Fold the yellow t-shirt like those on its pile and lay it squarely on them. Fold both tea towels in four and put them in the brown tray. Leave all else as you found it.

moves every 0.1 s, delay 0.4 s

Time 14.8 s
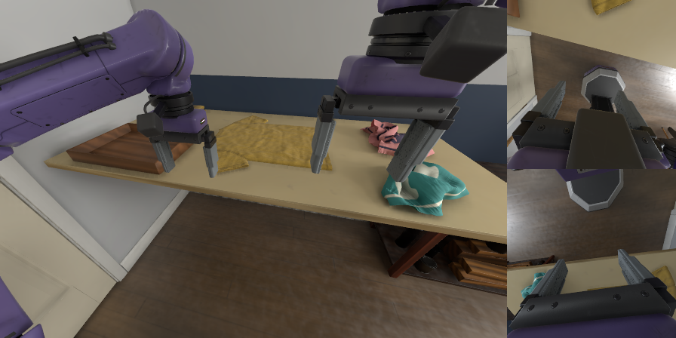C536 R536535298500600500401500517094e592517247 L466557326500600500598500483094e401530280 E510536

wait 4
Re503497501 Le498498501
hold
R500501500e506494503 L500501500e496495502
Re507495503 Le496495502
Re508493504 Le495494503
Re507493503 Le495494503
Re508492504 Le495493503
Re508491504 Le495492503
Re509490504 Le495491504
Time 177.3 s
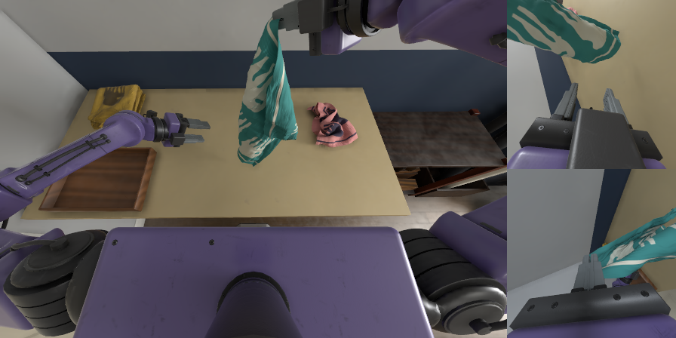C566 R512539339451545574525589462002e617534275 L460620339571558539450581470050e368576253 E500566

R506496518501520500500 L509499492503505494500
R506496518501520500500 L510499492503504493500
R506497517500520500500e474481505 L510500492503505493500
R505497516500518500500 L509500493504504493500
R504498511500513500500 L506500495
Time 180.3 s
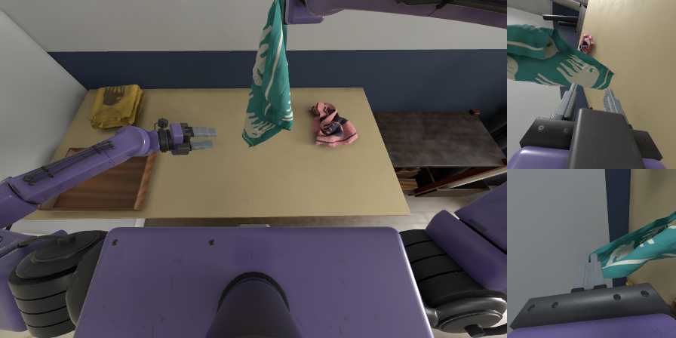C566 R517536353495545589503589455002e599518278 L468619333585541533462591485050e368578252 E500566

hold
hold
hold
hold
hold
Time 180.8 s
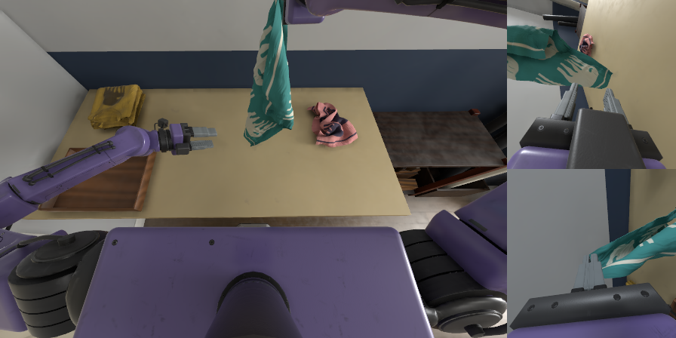C566 R517536353495545589503589455002e599518278 L468619333585541533462591485050e368578252 E500566

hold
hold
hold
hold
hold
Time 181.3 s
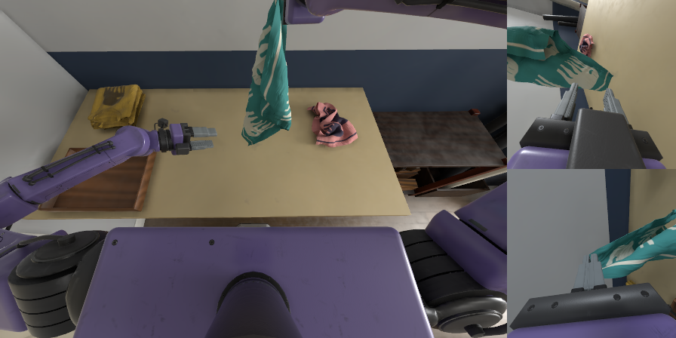C566 R517536353495545589503589455002e599518278 L468619333585541533462591485050e368578252 E500566

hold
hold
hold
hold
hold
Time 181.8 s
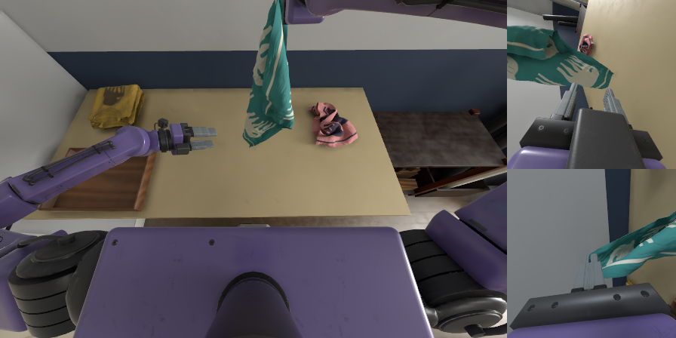C566 R517536353495545589503589455002e599518278 L468619333585541533462591485050e368578252 E500566

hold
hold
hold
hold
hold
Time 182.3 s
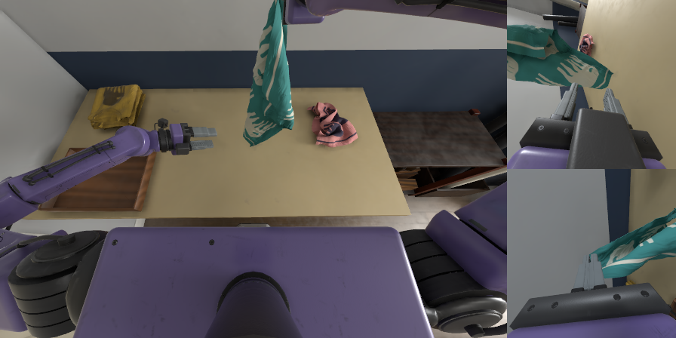C566 R517536353495545589503589455002e599518278 L468619333585541533462591485050e368578252 E500566

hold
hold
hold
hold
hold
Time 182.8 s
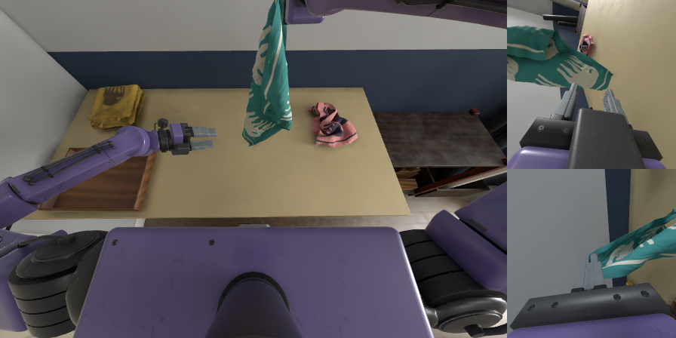C566 R517536353495545589503589455002e599518278 L468619333585541533462591485050e368578252 E500566

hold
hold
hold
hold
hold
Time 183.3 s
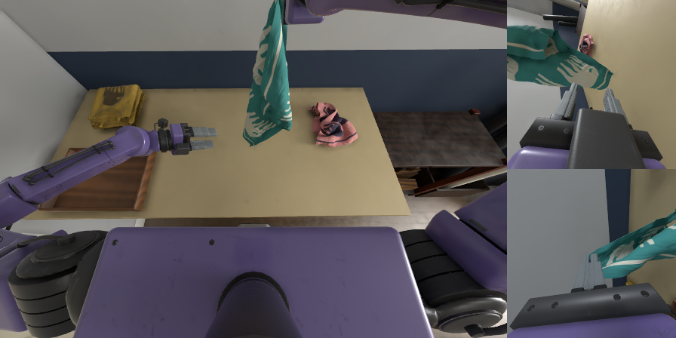C566 R517536353495545589503589455002e599518278 L468619333585541533462591485050e368578252 E500566

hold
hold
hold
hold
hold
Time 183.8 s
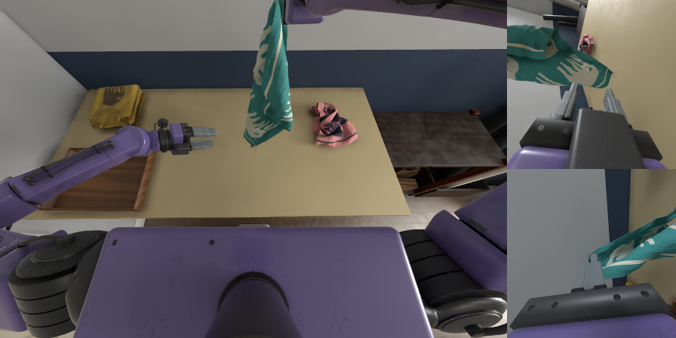C566 R517536353495545589503589455002e599518278 L468619333585541533462591485050e368578252 E500566

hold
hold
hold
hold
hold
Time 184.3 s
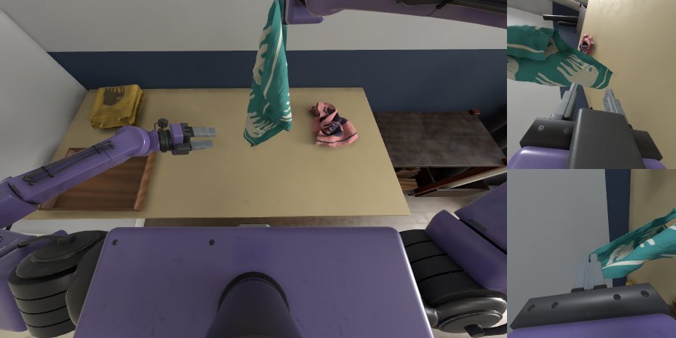C566 R517536353495545589503589455002e599518278 L468619333585541533462591485050e368578252 E500566

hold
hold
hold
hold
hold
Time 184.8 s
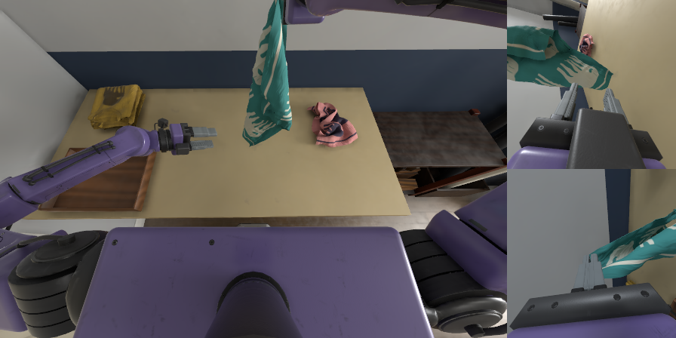C566 R517536353495545589503589455002e599518278 L468619333585541533462591485050e368578252 E500566

R500500501501498494500
R500500502502497488500
R500499502503495483500
R500499502503495482500
R500499501503495482500
R501499501503495482500e496499503
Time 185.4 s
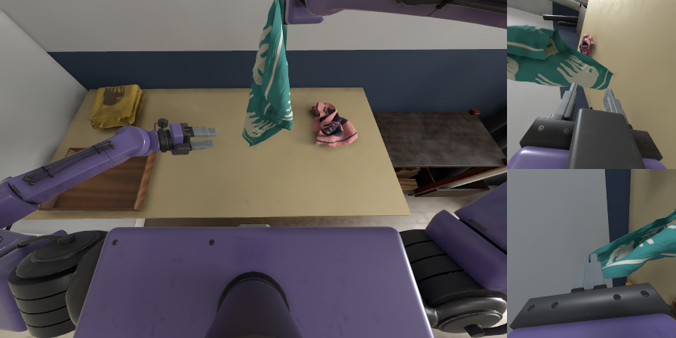C566 R517536353495545589506589456002e598518278 L468619333585541533462591485050e368578252 E500566

R501499502504495481500
R501499502504494481500
R500500502503494481500
R500499502503494482500
R500499502503495482500
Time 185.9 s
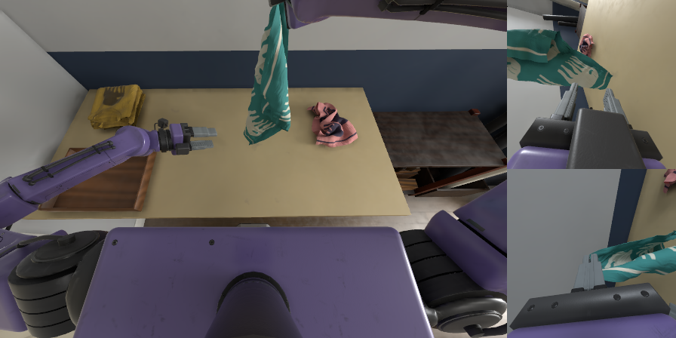C566 R517535354500541591533586461002e596517279 L468619333585541533462591485050e368578252 E500566

R500499502504495482500e498501503
R500499502504495481500
R500499502503495481500
R500499502503495481500
R500499501503494482500
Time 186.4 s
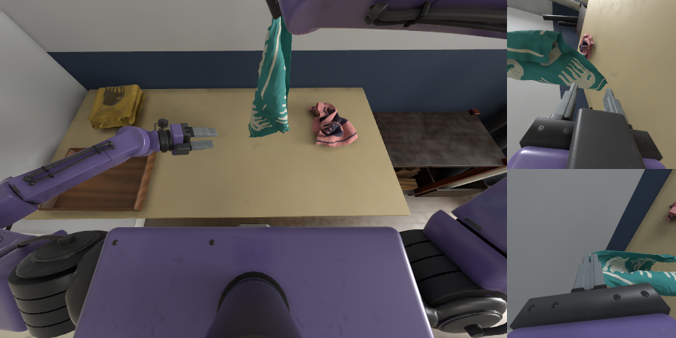C566 R517535355503536593559575469002e595516279 L468620333585541533462591485050e368578252 E500566

R500499501504494482500e501503503
R500499501504494482500
R500499502504495481500
R499499502503495481500
R499499502503495481500
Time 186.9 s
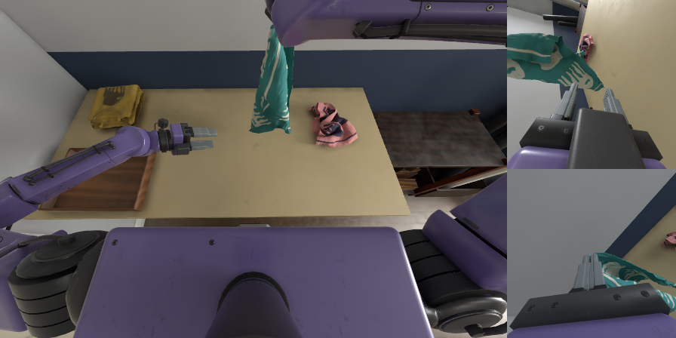C566 R517535356505531595577559477002e594516280 L468620333585541533462591485050e368578252 E500566

R499499501503495483500
R500499501502496488500
hold
hold
R500500500
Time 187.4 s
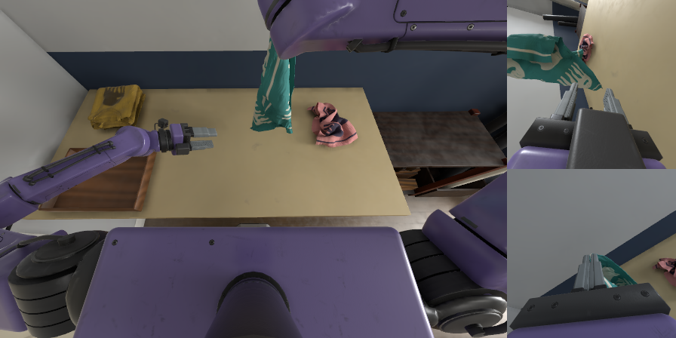C566 R516535356505524597592536486002e594517281 L468620333585541533462591485050e368578252 E500566

hold
hold
hold
hold
hold
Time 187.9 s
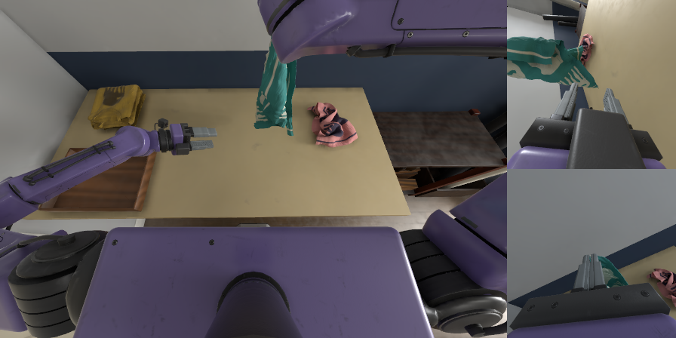C566 R516535357504522597596526490002e595517280 L468620333585541533462591485050e368578252 E500566

hold
hold
hold
hold
hold
